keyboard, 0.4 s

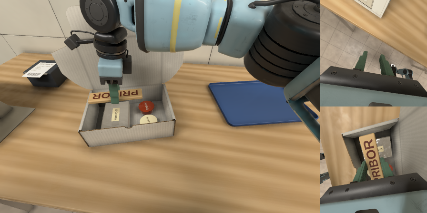R -127 268 319, -14 99 -1, -15 -1 99, 38. L -487 253 20, -4 94 35, 99 -1 16, 36. Base. Head -10 45. Camera 1201, 0 71 71, 100 0 0

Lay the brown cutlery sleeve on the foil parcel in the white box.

R> f52 s4 x6
